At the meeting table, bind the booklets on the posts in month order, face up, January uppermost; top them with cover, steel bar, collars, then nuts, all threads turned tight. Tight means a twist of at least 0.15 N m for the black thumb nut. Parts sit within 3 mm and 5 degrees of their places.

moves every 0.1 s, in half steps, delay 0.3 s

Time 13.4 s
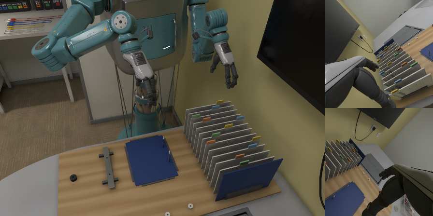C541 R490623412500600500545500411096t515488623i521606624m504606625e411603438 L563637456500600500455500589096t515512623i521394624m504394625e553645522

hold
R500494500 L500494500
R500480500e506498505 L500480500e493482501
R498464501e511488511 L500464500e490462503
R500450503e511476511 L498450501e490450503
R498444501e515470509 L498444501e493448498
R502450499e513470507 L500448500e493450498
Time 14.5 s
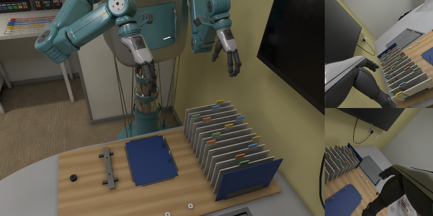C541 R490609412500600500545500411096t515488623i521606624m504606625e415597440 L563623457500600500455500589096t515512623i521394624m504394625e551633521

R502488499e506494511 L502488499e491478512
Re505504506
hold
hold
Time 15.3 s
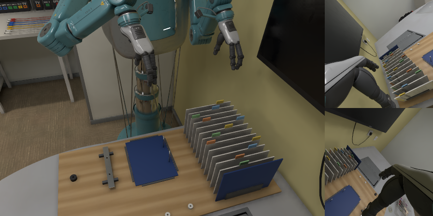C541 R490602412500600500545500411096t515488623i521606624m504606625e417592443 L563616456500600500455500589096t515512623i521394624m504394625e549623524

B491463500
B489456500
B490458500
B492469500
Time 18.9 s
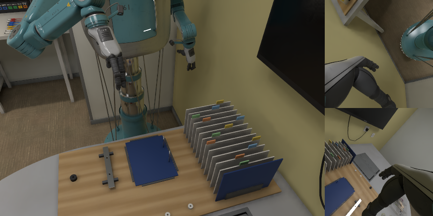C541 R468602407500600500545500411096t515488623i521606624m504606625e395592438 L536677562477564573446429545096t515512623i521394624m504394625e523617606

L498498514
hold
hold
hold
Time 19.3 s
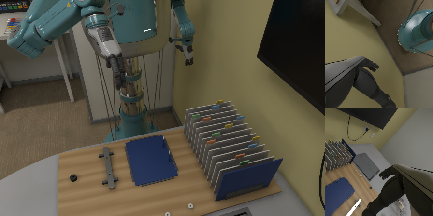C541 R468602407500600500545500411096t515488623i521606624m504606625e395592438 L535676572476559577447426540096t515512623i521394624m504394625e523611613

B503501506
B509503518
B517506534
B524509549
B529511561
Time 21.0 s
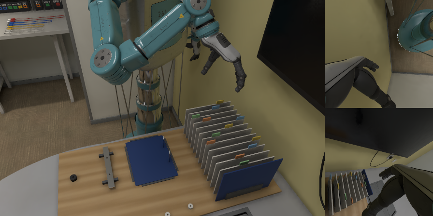C541 R547602404500600500577500437096t515488623i521606624m504606625e468592403 L541676581447559561435425515096t515512623i521394624m504394625e513611614

hold
hold
R512522499500506500500t500502501i500498501m500498500
R526546495500514497500t500507501i500493501m500492500
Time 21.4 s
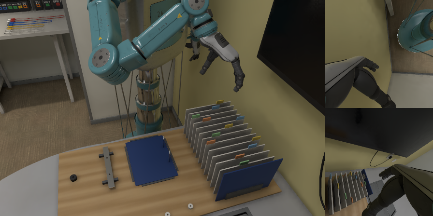C541 R546602404500600500577500436096t515488623i521606624m504606625e467592403 L540676581447559561435426515096t515512623i521394624m504394625e513611615

R541574494500524497500t500511501i500489501m500488500
R549592495500530497500t500512500i500487500m500488500
R552604498499532498500t500512500i500489500m500488500
R553606500497532500500t500512500i500489500m500488500
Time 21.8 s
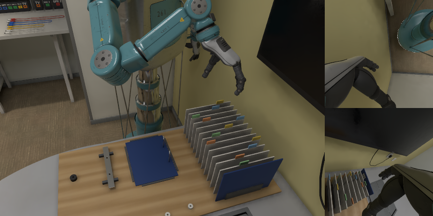C541 R549607403501600500574500433096t515491624i521602625m504603625e468594404 L540676581447559561435426515096t515512623i521394624m504394625e513611614

R551608504494534499500t500514500i500488500m500488500
R547608509493534498500t500513500i500489500m500488500
R542602515489534496500t500511500i500488500m500488500e546532553
R536596520486534495500t500509500i500488500m500488500e544528554
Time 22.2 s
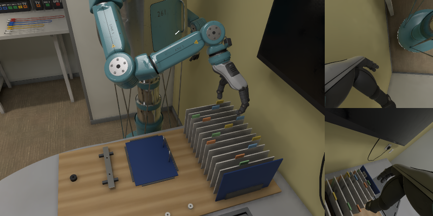C541 R559627403501600500557499418066t515506624i521587626m504587625e476603412 L540676581447559561435426515096t515512623i521394624m504394625e513611614

R526580518488526494500t500509500i500487500m500488500
R515566513492516496500t500509500i500487500m500488500
R505554506t500510500i500494500m500492500
R501546502497502500500t500510500i500495500m500494500
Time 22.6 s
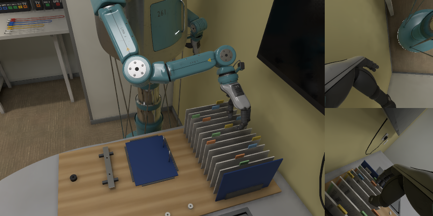C541 R568649405502600493535492407037t515520624i521572626m504572625e486610423 L540676581447559561435426515096t515512623i521394624m504394625e513611614

R500536500t500503499i500495499m500498499
R500526500t501514495i499487496m500493497
R500514500t500501500i500499500m500499500
Rt501510497i500495498m500497499
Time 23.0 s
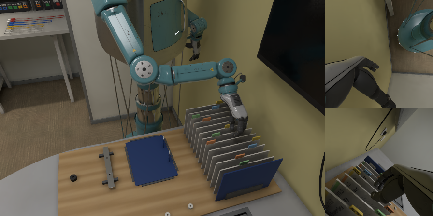C541 R570661407503599489528488405014t515532625i521561626m504561626e488613429 L540676581447559561435426515096t515512623i521394624m504394625e513611614

Rt502517494i500490496m500495498
Rt500497501i500503501m500501501
Rt499493503i500506502
hold
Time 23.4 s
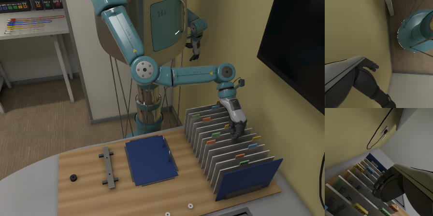C541 R570664407503599488528488405002t516539623i521554624m504557624e489614430 L540676581447559561435426515096t515512623i521394624m504394625e513611614

hold
R497512500502500499500m500501500
R497522500
R497526500
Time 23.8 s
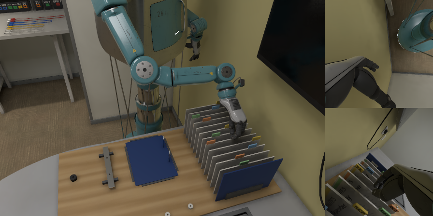C541 R570664407503599488528488405006t515537624i521557625m504558625e488614430 L540676581447559561435426515096t515512623i521394624m504394625e513611614

R500526500
R500524500
R500520500t500503500i500497500m500497500
R502510499t500505500i500495500m500495500
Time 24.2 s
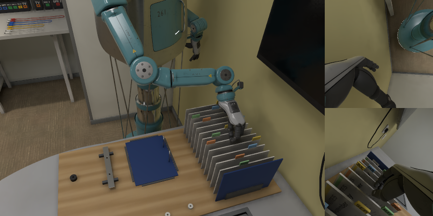C541 R570668407503599489528488405008t515536624i521558625m504558625e488615431 L540676581447559561435426515096t515512623i521394624m504394625e513611614

R500504497t500505500i500495500
Ri500495500m500495500
R502498499t501504498i500497498m500499499
R500488500t501510496i499494497m500498498
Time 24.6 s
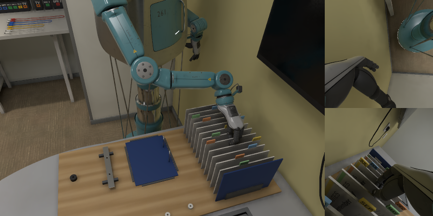C541 R570672406503599489528489405003t515538625i521556626m504556625e488615432 L540676581447559561435426515096t515512623i521394624m504394625e513611614

R502476499502500499500t502517493i499491495m500497497
R502462496512502503500m500496498e503484480
R501456494522500506500
R502470496518500507500t502514495m501495498
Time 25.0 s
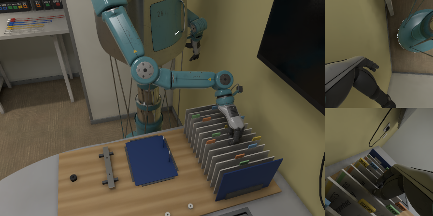C541 R570671406503599489528489405000t515539624i521554625m504554625e488615432 L540676581447559561435426515096t515512623i521394624m504394625e513611614

R500490500
hold
hold
R496476495504500499500
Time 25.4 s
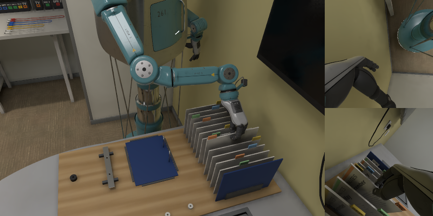C541 R570664406501600500528499404000t515540624i521554625m504554625e489612428 L540676581447559561435426515096t515512623i521394624m504394625e513611614

R489450489512500499500
R472424474519500498500
R455410459525500496500
R438408446527504492500e443474443
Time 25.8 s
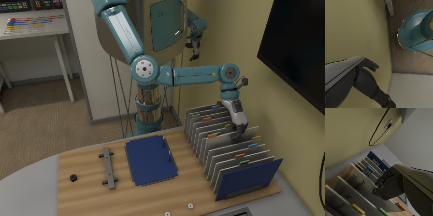C541 R570664406500600500528500404000t515540624i521554625m505554625e489612428 L540676581447559561435426515096t515512623i521394624m504394625e513611615

R428414442529508488500
R417428438532514486500
R411442440533520484500
R407462445536524485500
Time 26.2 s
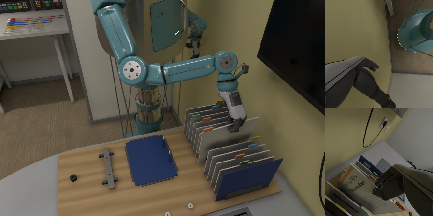C541 R562645399504598517527515405000t515540624i521553625m505554625e481608418 L540676581447559561435426515096t515512623i521394624m504394625e513611615

R405484455539530485500
R406508467541534484500
R410528478543534484500
R414542490543534484500
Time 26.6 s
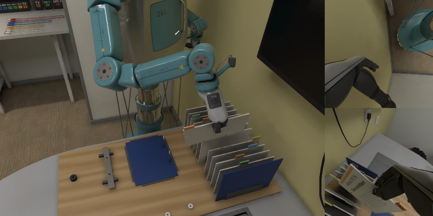C541 R544632387519591538518535408000t515540624i521553625m505554625e464605411 L540676581447559561435426515096t515512623i521394624m504394625e513611614

R417552501543534484500
R422558510543532484500
R424562516543532484500
R426566522543532484500
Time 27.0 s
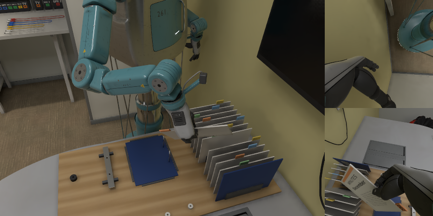C541 R526636383540572556502561421000t515540624i521553625m505554625e447609414 L540676581447559561435426515096t515512623i521394624m504394625e513611614

R425568527545532483500
R427568533544532481500
R427570536542534483500
R428570541542536483500
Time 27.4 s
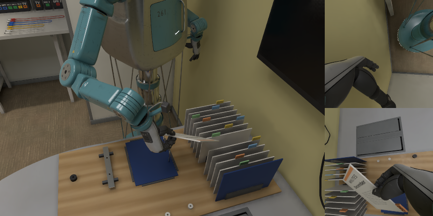C541 R512646386560550563495580441000t515539624i521553625m505554625e433615425 L540676581447559561435426515096t515512623i521394624m504394625e513611614

R429568545539536482500
R434564546535534483500
R442558542532530486500
R454548535524526489500
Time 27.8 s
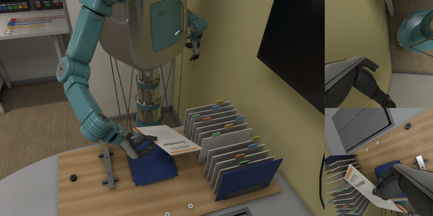C541 R497660392579521557496595470000t515539624i521553625m505554625e425621439 L540676581447559561435426515096t515512623i521394624m504394625e513611614

R465538530519522493500
R477530523514516495500
R485526517508510497500t501516494i499492497
R490520510503506498500
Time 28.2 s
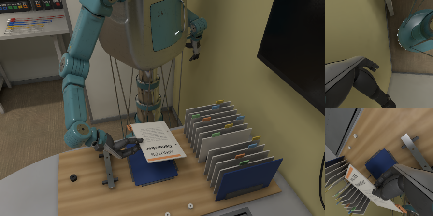C541 R483673401593497537504600496000t515539624i521553625m505554625e422624452 L540676581447559561435426515096t515512623i521394624m504394625e513611614

R494516505
R498512501
R500508500
hold
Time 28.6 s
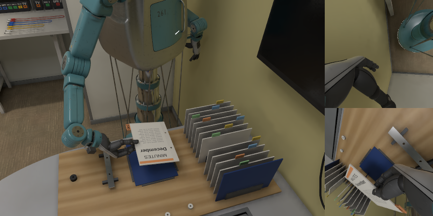C541 R480678405596492528507600503000t515539624i521553625m505554625e422625457 L540676581447559561435426515096t515512623i521394624m504394625e513611614

hold
hold
R500500500502500499500
hold
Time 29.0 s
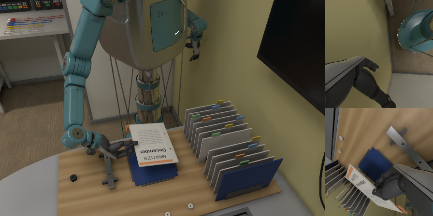C541 R479680405596492527507600503000t515539624i521553625m505554625e423626456 L540676581447559561435426515096t515512623i521394624m504394625e513611614

hold
hold
R497516502501502492500
R495530506503502485500
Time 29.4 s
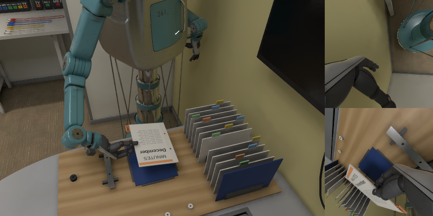C541 R479680405596492527508600503000t515539624i521553625m505554625e423626456 L540676581447559561435426515096t515512623i521394624m504394625e513611614

R496530505503502488500
R498520501
R500516500
R500516500
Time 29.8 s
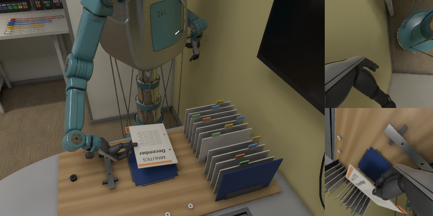C541 R479684406595485526514599505000t515539624i521553625m505554625e425626454 L540676581447559561435426515096t515512623i521394624m504394625e513611614

R502512499500496500500
R500508497500494500500
R500506497500492500500
R500504500500492500500
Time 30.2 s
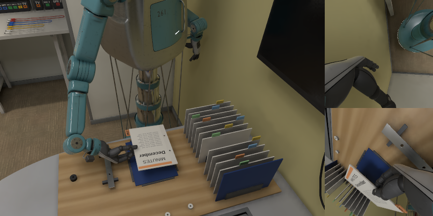C541 R479687406595484526515599505000t515539624i521553625m505554625e428627451 L540676581447559561435426515096t515512623i521394624m504394625e513611614

R500506500
R500508500
R500506500500502503500
R501504502499506506500
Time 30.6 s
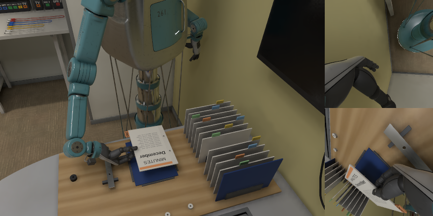C541 R479688405594484531515599506000t515539624i521553625m505554625e430626447 L540676581447559561435426515096t515512623i521394624m504394625e513611614

hold
hold
hold
R500504500497500510500
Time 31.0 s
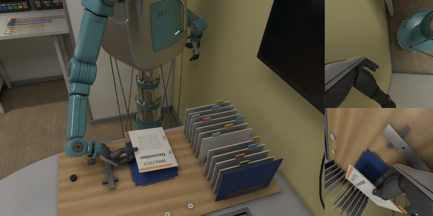C541 R479690405594486530513599505000t515539624i521553625m505554625e430626447 L540676581447559561435426515096t515512623i521394624m504394625e513611614

R500508500495500519500
R498512501491500527500
R500514500489500531500
R501514502490500533500
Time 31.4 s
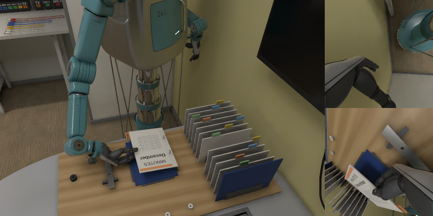C541 R479691405595492529508600503000t515539624i521553625m505554625e429627449 L540676581447559561435426515096t515512623i521394624m504394625e513611614

R503514500491500535500
R503512500490502533500
R503510500490502530500
R504508502492500526500
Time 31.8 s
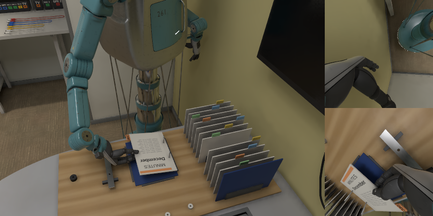C541 R479695406594515529485599496000t515540624i521554625m505554625e424626455 L540676581447559561435426515096t515512623i521394624m504394625e513611614

R503506500495500519500t501512496i500494498m500496498
R502504499497500510500t500504499i500498499m500499499
Rt500499500i500501500m500500499
Rt500498500m500501500
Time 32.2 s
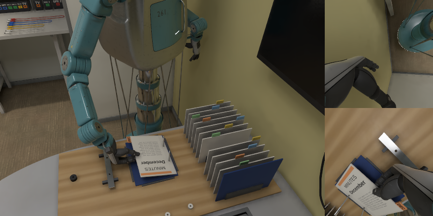C541 R479697406589537527465593490000t515540624i521554625m505554625e422626458 L540676581447559561435426515096t515512623i521394624m504394625e513611614

R501498502t500498500i500501500m500501500
Rt500497500i500502500m500502500
Rt500496500i500504500m500503500
R500500500
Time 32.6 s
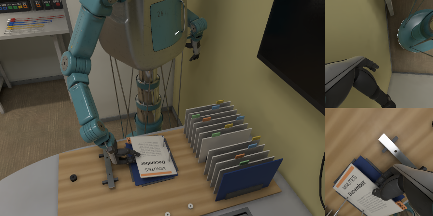C541 R479698406588539527462592490002t515539624i521556625m505556625e422625458 L540676581447559561435426515096t515512623i521394624m504394625e513611614

Ri500501500
hold
hold
hold
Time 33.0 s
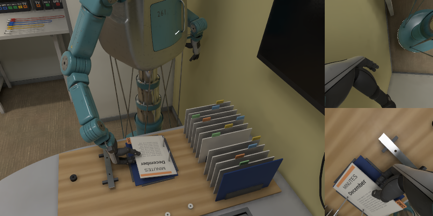C541 R480698406588539527462592490010t514535624i521560625m504560625e421625458 L540676581447559561435426515096t515512623i521394624m504394625e513611614

R493500498496500511500
R486500495494500522500
R477500493494500525500
R471498492492498522500i500499500
R488488494485492514500t501504499i500497499m500498499e478488502
R514474499477484510500t501509498i500494498m500497499
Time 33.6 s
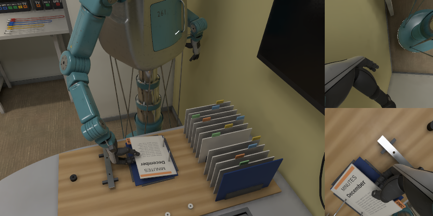C541 R478698405585546526456589488010t515534624i521559626m504560625e420625458 L540676581447559561435426515096t515512623i521394624m504394625e513611614

R550460506471474508500t502513496i500491497m500496498
R579448514465464507500t500499500i500501500m499500500
R591440520463460508500t499494502i500505502
R590434522463460511500m500502501
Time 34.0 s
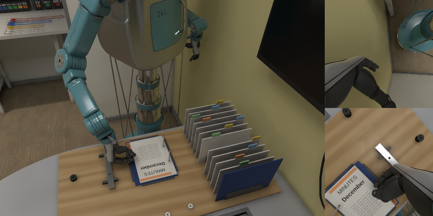C541 R475697404578557524447582479007t515536624i521557625m505559625e417623458 L540676581447559561435426515096t515512623i521394624m504394625e513611614

R587430524464460513500i500502501
R587426524464460513500
R588426523464460513500
R591428523465460514500
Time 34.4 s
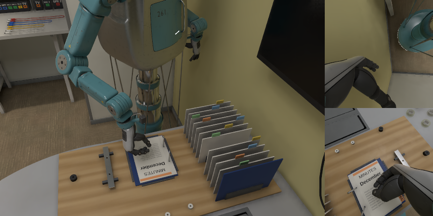C541 R493684408566570527453567442006t515537624i521558625m504558625e419624458 L540676581447559561435426515096t515512623i521394624m504394625e513611614

R594432526467462516500
R596438527468462517500
R599446530469462519500
R603454532467462520500e606506461
